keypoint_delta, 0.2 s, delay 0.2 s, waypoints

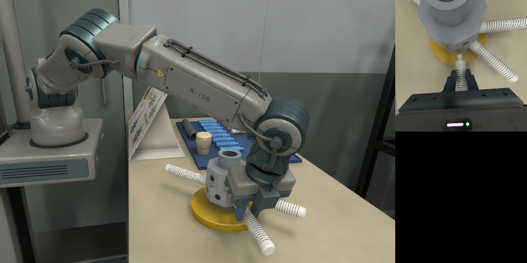R 111 325 447, -8 94 34, 97 0 24, 22. Base. Camera 391, 1 33 94, 100 -4 0

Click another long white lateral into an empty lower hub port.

R498500503521500503478500492 B500500500
